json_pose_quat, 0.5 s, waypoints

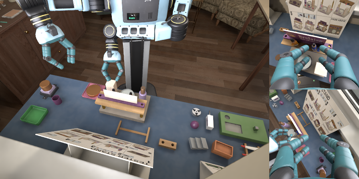R 509 -334 403, 36 26 -90, 62 -79 2, 28, tips 19 -22 131, 19 23 131, -19 22 131, -19 -22 131. L 435 -174 222, 67 -6 -74, -12 -99 -3, 26, tips 18 21 131, 19 -21 131, -19 -21 131, -19 21 131. Base. Camera 982 -117 792, -63 6 -77, 10 100 0
{"right": {"position": [0.509, -0.334, 0.403], "rotation": [0.064, -0.920, -0.320, -0.218], "gripper": 0.028, "thumb": [0.019, -0.022, 0.131], "index": [0.019, 0.023, 0.131], "middle": [-0.019, 0.022, 0.131], "ring": [-0.019, -0.022, 0.131]}, "left": {"position": [0.435, -0.174, 0.222], "rotation": [0.008, 0.931, -0.059, 0.361], "gripper": 0.026, "thumb": [0.018, 0.021, 0.131], "index": [0.019, -0.021, 0.131], "middle": [-0.019, -0.021, 0.131], "ring": [-0.019, 0.021, 0.131]}, "base": [0.000, 0.000, 0.000]}

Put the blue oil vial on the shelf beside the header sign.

{"right": {"position": [0.520, -0.281, 0.448], "rotation": [0.058, -0.932, -0.229, -0.275], "gripper": 0.112, "thumb": [0.019, -0.066, 0.130], "index": [0.019, 0.067, 0.131], "middle": [-0.019, 0.066, 0.131], "ring": [-0.019, -0.065, 0.131]}, "left": {"position": [0.437, -0.114, 0.259], "rotation": [0.048, 0.926, -0.144, 0.347], "gripper": 0.112, "thumb": [0.018, 0.064, 0.131], "index": [0.019, -0.066, 0.132], "middle": [-0.019, -0.066, 0.132], "ring": [-0.019, 0.065, 0.131]}}
